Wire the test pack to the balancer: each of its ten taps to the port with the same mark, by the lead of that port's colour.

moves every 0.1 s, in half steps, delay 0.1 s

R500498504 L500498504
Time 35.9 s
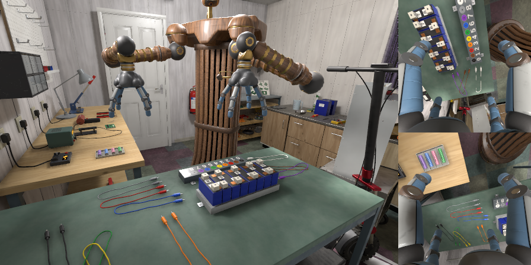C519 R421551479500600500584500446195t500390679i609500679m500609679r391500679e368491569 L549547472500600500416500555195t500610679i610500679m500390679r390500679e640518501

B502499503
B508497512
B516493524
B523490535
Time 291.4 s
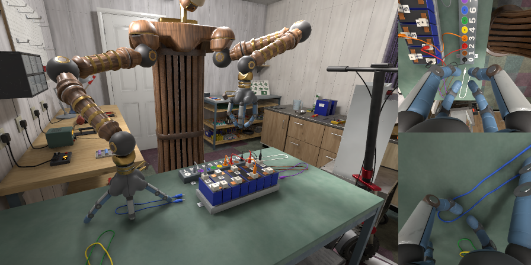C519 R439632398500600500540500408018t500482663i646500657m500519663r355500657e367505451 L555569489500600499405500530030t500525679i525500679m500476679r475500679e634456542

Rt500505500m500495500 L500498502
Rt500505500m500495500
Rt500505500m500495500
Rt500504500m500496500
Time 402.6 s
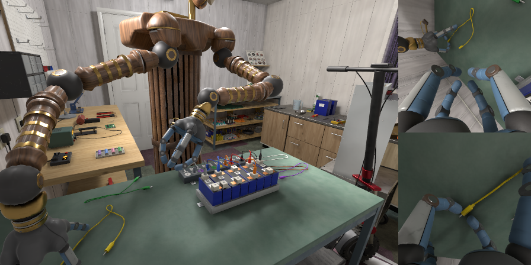C519 R408631337500600500600500495023t500478663i646500657m500522663r354500657e381517430 L481579398455571445477550583029t500524679i524500678m500476679r476500678e593523504

R498500504 L544498460500498500500e498490496
L521498481
L506498496
Rt500499500
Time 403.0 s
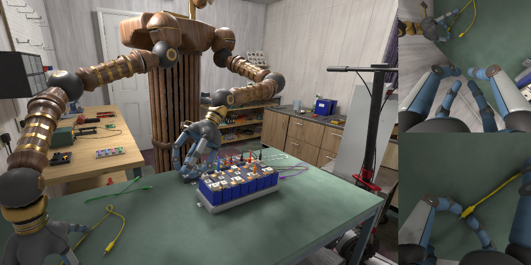C519 R408632337500600500600500495023t500479663i646500657m500521662r354500657e382518430 L492579388455571445476550583029t500524679i524500678m500476679r476500678e594520504

Rm501501501
Rt500502500m500498500
R500498502500496500500t500504500m500495500
R500498500500494500500
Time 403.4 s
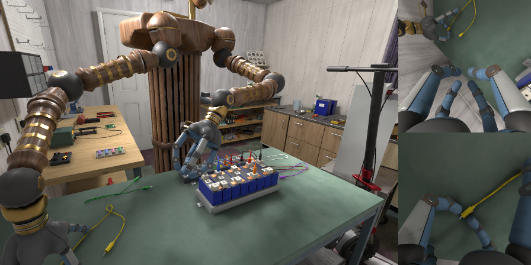C519 R408632337500600500600500495023t500479662i646500657m500521663r354500657e382518430 L492579388456571445476550583029t500524679i524500678m500476679r476500678e594520504

R500498500500496500500t500504500m500495500
Rt500504500m500496500
Rt500504501m500496501
Rt500504501m500496501
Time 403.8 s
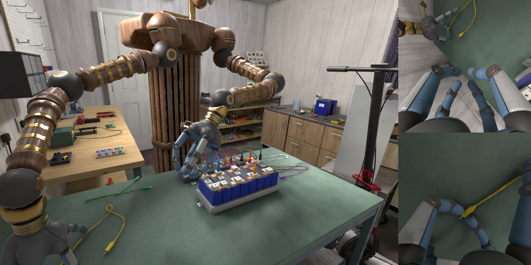C519 R408632337500600501600500498012t500484662i646500657m500516662r354500657e382518429 L492579388456571445476550583029t500524679i524500678m500476679r476500678e594520504

Rt500501499m500498498
Rt500504495i496500504m500492493r503500503
Rt500508492i493500506m500487488r507500506
Rt500509493i492500506m500486489r509500508
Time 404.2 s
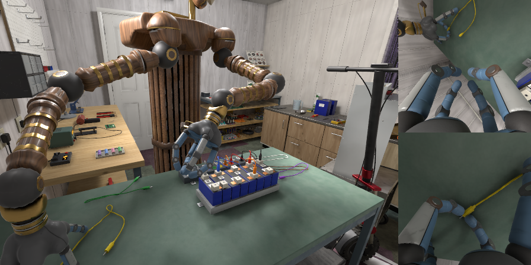C519 R408632337500600501600500498008t500486662i645500658m500514662r354500658e382518429 L492579388456571445476550583029t500524679i524500678m500476679r476500678e594520504

Ri492500506r508500507
Ri492500506r508500506
R500492504i492500505r510500507
R500472504i492500505
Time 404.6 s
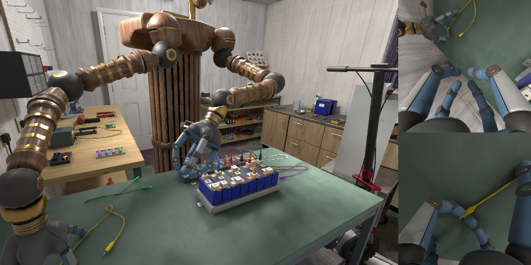C519 R408632337500600500600500498006t500487661i637500664m500513661r362500664e382518429 L492579388456571445476550583029t500524679i524500678m500476679r476500678e594520504

R502450504i492500505r508500505
R516436509504504496500i492500505r508500505
R539434516510510492500i492500505r508500505
R565436525519518487500i492500504r508500504e515478477
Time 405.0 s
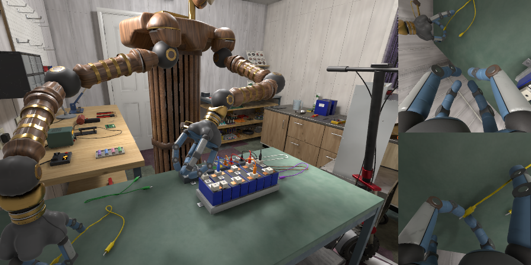C519 R409623338501600501600499496006t500487661i628500670m500513661r371500671e379513431 L491579388456571445476550583029t500524679i524500678m500476679r476500678e594520504

R588436534527524481500i492500504e523486471
R596436538531526481500i493500504e527494471
R598436537531526483500r505500502e529498471
R598436539533526482500e531500471
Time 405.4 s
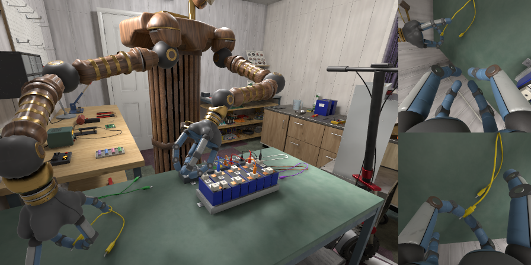C519 R427609345514598517597490479006t500487661i618500675m500513661r380500675e381509427 L492579388456571445476550583029t500524679i524500678m500476679r476500678e594520504

R598436539533526482500e533504468
R598438539535526484500e535506468
R600438541537524486500e537508468
R600438539537522486500e539512468
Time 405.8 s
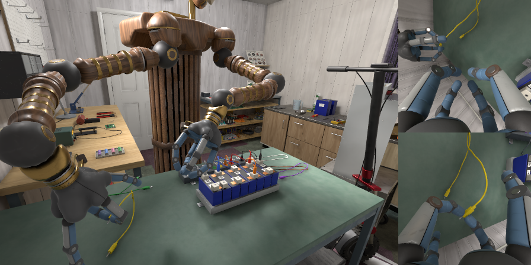C519 R448595354529589536590488457006t500487661i616500677m500513661r383500677e386508422 L492579388456571445476550583029t500524679i524500678m500476679r476500678e594520504

R598442539537520488500e537514474
R588464544532518491500e531522479
R580492548526512493500e526532489
R563524553516506495500e516540499
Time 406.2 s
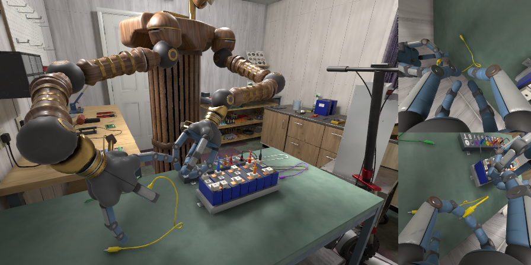C519 R470584364541575551581495441006t500487661i616500677m500513661r384500677e391510418 L492579388456571445476550583029t500524679i524500678m500476679r476500678e594520503

R551544554e508538506
R544540552
R540522550
R534494544
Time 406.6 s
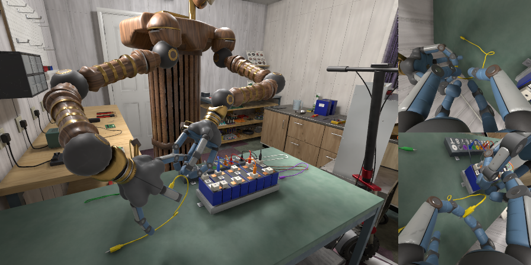C519 R482591375544571555579498439006t500487661i616500677m500513661r384500677e392517420 L492579388456571445476550583029t500524679i524500678m500476679r476500678e594520503

R528472539e490494506
R524464535e492488502
R519466529e494488502
R511478518
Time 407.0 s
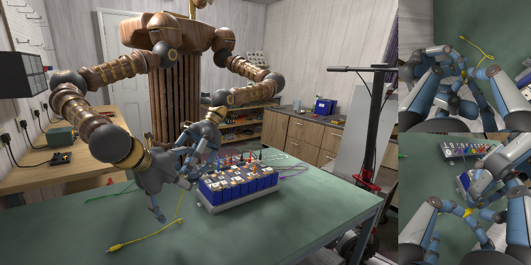C519 R488587384544571555579498439006t500487661i616500677m500513661r384500677e389517422 L492579388456571445476550583029t500524679i524500678m500476679r475500679e594520503

R504490508 Lr500500501
hold
hold
hold
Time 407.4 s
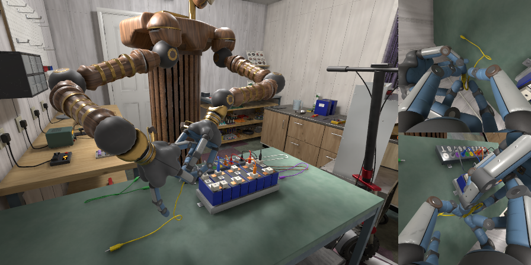C519 R490585386544571555579498439006t500487661i616500677m499513661r384500677e388515422 L492579388456571445476550583029t500525679i524500678m500476679r475500679e594520503

Lt500497500i499500501m500502500r504500500
Lt500494499i496500500m500505500r507500499
Li496500500
Lt500494500i495500500m500506500r507500499
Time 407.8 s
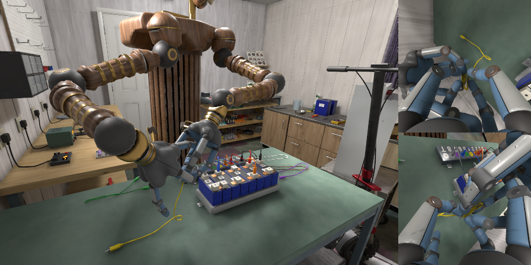C519 R490585386544570555579498439006t500487661i616500677m499513661r384500677e388515422 L492579388456571445476550583026t500522679i524500679m500477679r477500680e594520504

Lt500496500i495500500m500507499r506500500
Lt500496500i495500500m500507499r506500500
Lt500495500i494500500m500508499r506500500
Lt500495500i494500499m500507499r507500499
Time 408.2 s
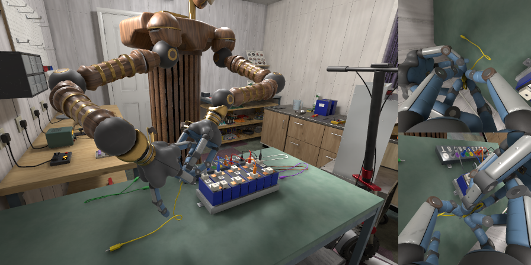C519 R490585386544570556579498439006t500487661i616500677m499513661r384500677e388516422 L492579388456571445476550583015t500516679i519500679m500482680r483500680e594520504

Lt500495500i493500499m500507499r508500498
Lt500500499i495500499m500502498r509501498
Lt500499499i497500499m500504498r507501498
Lt500491495i487500493m500515492r515501492
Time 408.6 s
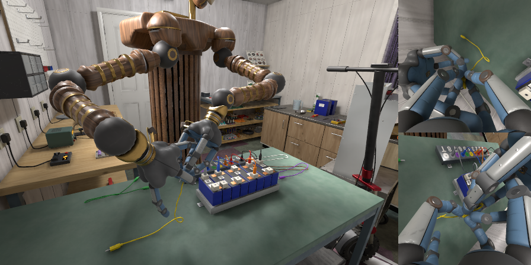C519 R490585386544570555579498439006t500487661i616500677m499513661r384500677e388516422 L492579388456571445476550583009t500513680i516500680m500484681r486499681e594520504

Lt500483491i477500486m500525486r525501484
Lt500478487i469500479m500532479r532502477
hold
Li471499480
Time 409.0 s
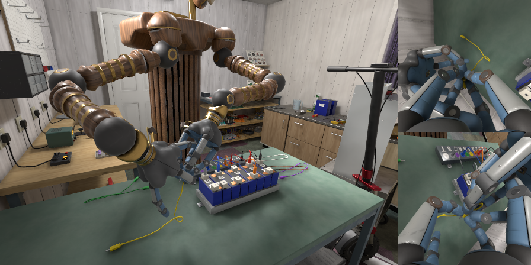C519 R490585386544570555579498439006t500486661i616500677m499512661r384500677e388516422 L492579388456571445476550583006t500512679i514501680m500486680r488498681e594520504

hold
hold
hold
hold
